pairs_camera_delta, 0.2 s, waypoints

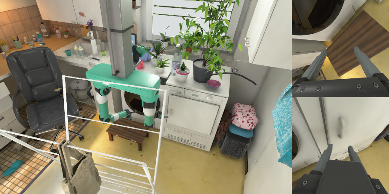R 212 200 1897, 69 11 71, 59 49 -65, 46. L -171 220 1945, 7 27 96, 49 83 -26, 80. Base. Camera 1809, 0 -79 -61

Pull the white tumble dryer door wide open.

R: position x=+4 y=-10 z=+6 rotation rx=+0.8 ry=+2.0 rz=+1.2 | L: position x=+0 y=+1 z=-1 rotation rx=-0.1 ry=+0.0 rz=+0.0 | base forward=+0 left=+0 turn_left=+0.0
